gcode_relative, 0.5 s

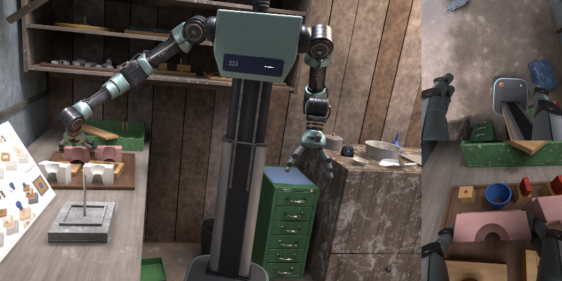R 103 -727 866, -59 -22 -78, -35 94 0, 108, tips 0 -63 145, 12 62 146, -12 62 146. L 270 250 977, 30 0 -95, 0 -100 0, 126, tips 0 75 145, 12 -74 147, -12 -74 147. Base. Camera 1501 44 1377, -96 -12 -26, -15 98 10

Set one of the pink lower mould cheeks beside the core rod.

T1 G91 G1 X0.0 Y0.0 Z0.0 A0.0 B0.0 C0.0 S89.2
T1 M100 (thumb) 0.0 30.6 0.7
T1 M100 (index) 0.0 -24.0 1.2
T1 M100 (middle) 0.0 -24.0 1.2
